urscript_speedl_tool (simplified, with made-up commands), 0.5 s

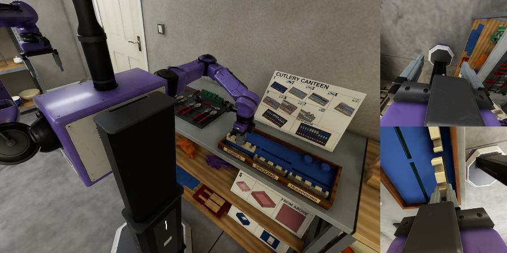R 246 552 630, 8 100 5, -66 9 -74, 17. L -619 304 788, 0 100 0, 67 0 74, 94. Base. Camera 1486, 2 60 80, 100 -3 0

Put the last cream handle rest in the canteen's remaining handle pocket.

right: speedl(in_tool([-0.003, 0.005, 0.058, 0.01, -0.01, -0.02]), a=5)
right: rq_move(255)
left: speedl(in_tool([0.000, 0.000, 0.000, 0.00, 0.00, 0.00]), a=5)
left: rq_move(0)
set_base([0.000, 0.000, 0.000])
